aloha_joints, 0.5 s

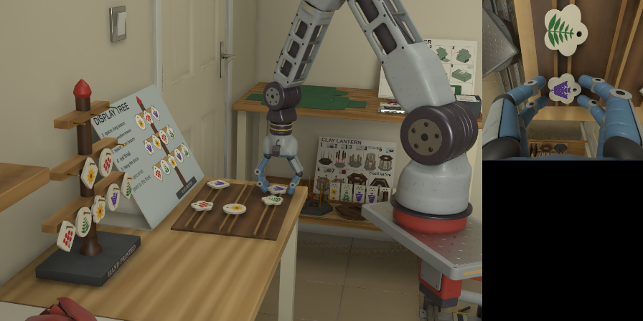R joints 64 31 126 0 23 -34, 485 -397 26, 0 -1 -100, 87 -49 1, 50, tips 19 -33 146, 18 33 146, -18 32 146, -18 -33 146. Torso joints 385. Base. Camera 1152 1109 614, -33 -89 -30, -94 34 2
[1.116, 0.545, 2.191, -0.004, 0.397, -0.597, 0.40, 0.019, -0.033, 0.146, 0.018, 0.033, 0.146, -0.018, 0.032, 0.146, -0.018, -0.033, 0.146, 0.385, 0.000, 0.000, 0.000]

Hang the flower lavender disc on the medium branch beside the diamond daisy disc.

[1.116, 0.555, 2.188, -0.007, 0.398, -0.594, 0.18, 0.019, -0.024, 0.147, 0.018, 0.026, 0.146, -0.018, 0.026, 0.147, -0.018, -0.025, 0.147, 0.385, 0.000, 0.000, 0.000]
